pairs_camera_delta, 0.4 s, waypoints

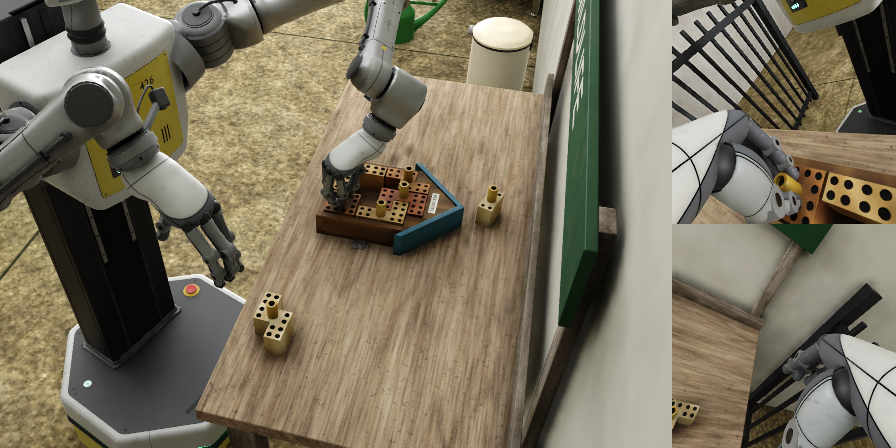R -185 32 947, 0 72 70, 82 40 -42, 104, tips 9 -10 133, 25 112 135, 7 113 135, -11 113 131. L 13 -57 1375, -2 73 69, 85 -35 39, 11, tips 16 -35 135, 26 -62 136, 7 -62 135, -11 -39 67. Camera 994, -1 -72 -70

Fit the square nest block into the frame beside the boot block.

R: position x=+0 y=+0 z=+0 | L: position x=-1 y=-8 z=-8 grip=+5 thumb thumb_x=+0 thumb_y=+3 thumb_z=+0 index index_x=+0 index_y=-2 index_z=+0 middle middle_x=+0 middle_y=-2 middle_z=+0 ring ring_x=+0 ring_y=-1 ring_z=+0
